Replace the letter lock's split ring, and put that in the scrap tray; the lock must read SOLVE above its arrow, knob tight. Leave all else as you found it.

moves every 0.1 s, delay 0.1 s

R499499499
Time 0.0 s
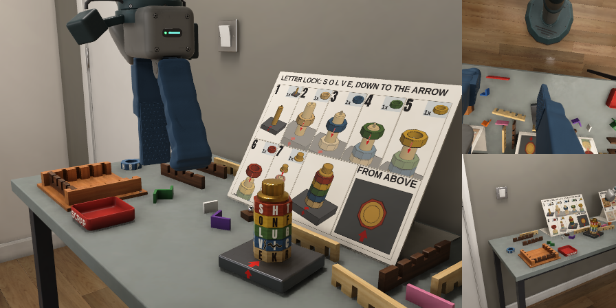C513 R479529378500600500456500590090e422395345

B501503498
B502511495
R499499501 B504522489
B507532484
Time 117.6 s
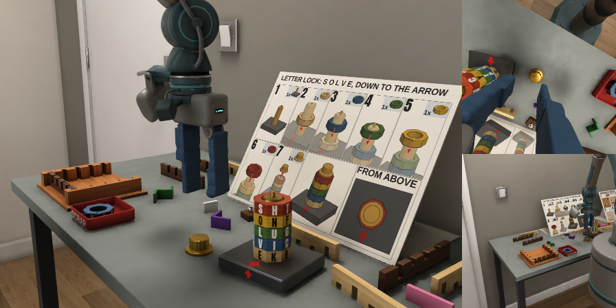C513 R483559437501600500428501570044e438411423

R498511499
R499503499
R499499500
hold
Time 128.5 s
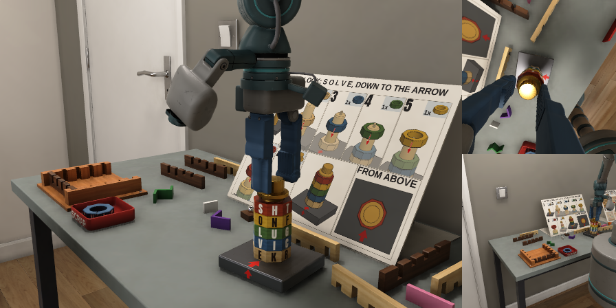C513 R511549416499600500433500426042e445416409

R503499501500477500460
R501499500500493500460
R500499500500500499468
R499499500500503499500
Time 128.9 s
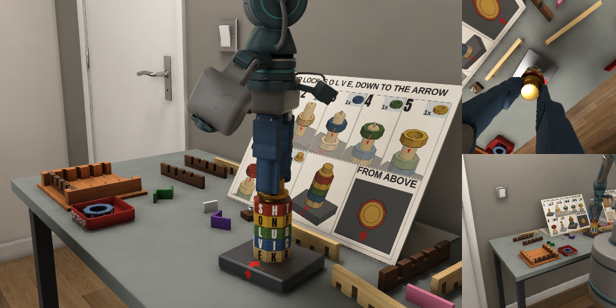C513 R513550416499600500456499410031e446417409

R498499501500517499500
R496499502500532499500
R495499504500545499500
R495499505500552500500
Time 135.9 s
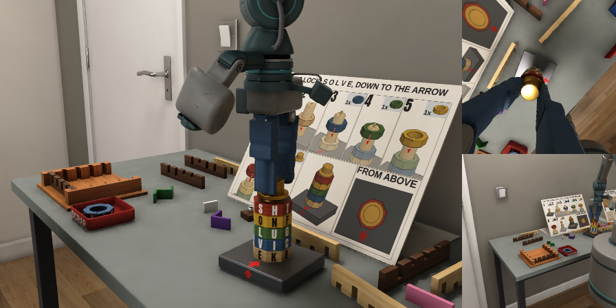C513 R512550416500600499435499424031e446416410

R496499507501554500500
R498499507501554499500
R499499508501555499500
R501499508501555499500
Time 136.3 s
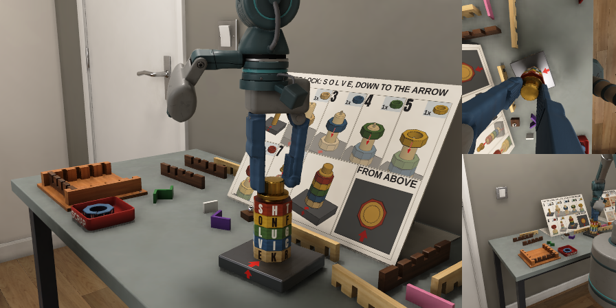C513 R510550419499600499400499493031e446416411

R502499507501554498500
R504499506500554498500
R505499505500555498500
R506499504500555498500
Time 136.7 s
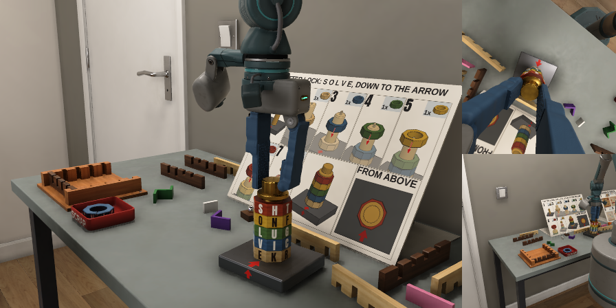C513 R511550422498600500427499569031e446417412

R507499502500555498500
R507499501499554498500
R507499499499554498500
R507499497499555498500
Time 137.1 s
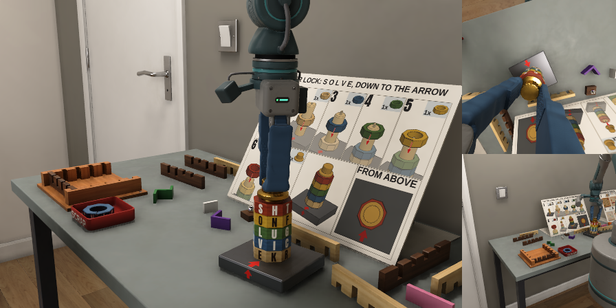C513 R514550423499600501502499600031e447419413

R506499496499555499500
R505499495498554499500
R504499493498554499500
R502499493499555500500
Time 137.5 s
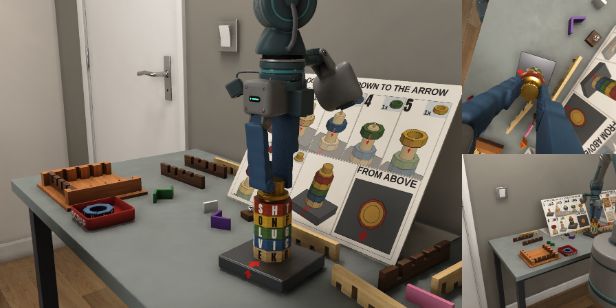C513 R517550422500600501575499566031e448420412

R501499492499555500500
R499499492499554500500
R498499492499554500500
R496499493499554500500
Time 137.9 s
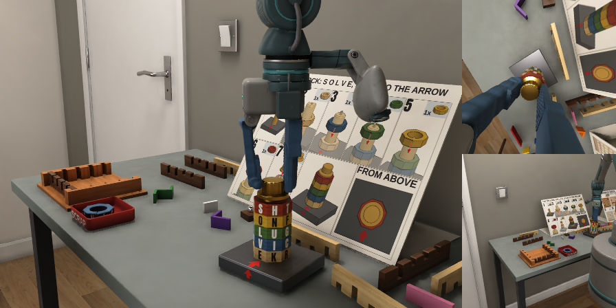C513 R518550419501600501599499489031e449420411

R495499494499548500500
R495499495499539500500
R497499497499523500500
R498499499
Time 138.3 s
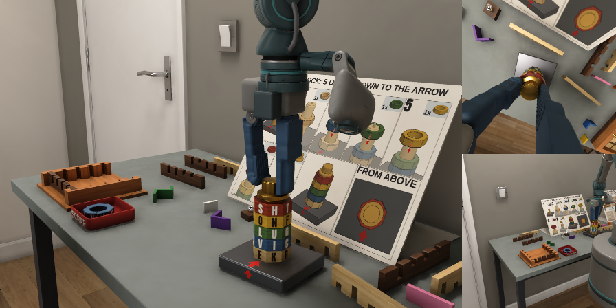C513 R517550416501600500568500427031e448419409

hold
hold
R499499500500500500515
R499499500500500500511
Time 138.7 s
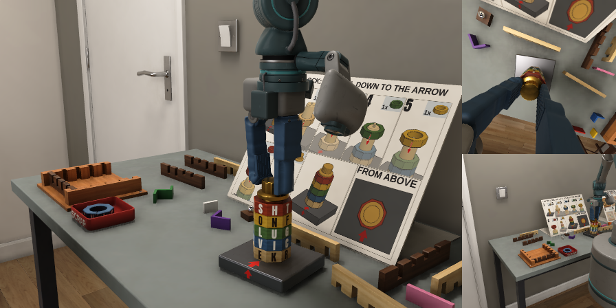C513 R517550416500600500563499422031e448419409

hold
hold
hold
hold
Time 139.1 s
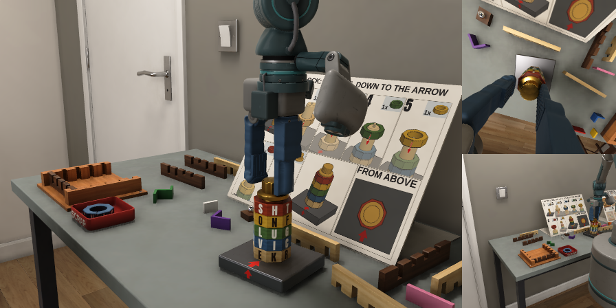C513 R517550416500600500563499422042e448419409

R500498500500491500500
R503498501500476500500
R505498503500461500500
R504498506500451500500
